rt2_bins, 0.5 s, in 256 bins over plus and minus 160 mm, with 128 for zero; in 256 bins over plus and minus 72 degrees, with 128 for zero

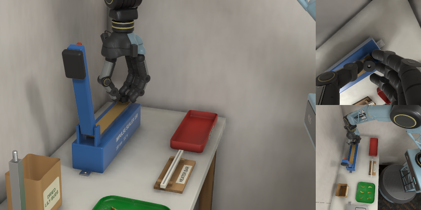R 637 -287 931, 0 0 -100, -77 -64 1, 24, tips 0 -23 176, 30 16 177, 0 24 179, -30 15 176. Base. Camera 431 1016 1428, 8 -92 -37, -99 -10 3

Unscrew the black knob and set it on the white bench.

0 127 129 128 129 128 222 240 128 128 128 128 128 128 128 128 128 128 128 128 128 128 128
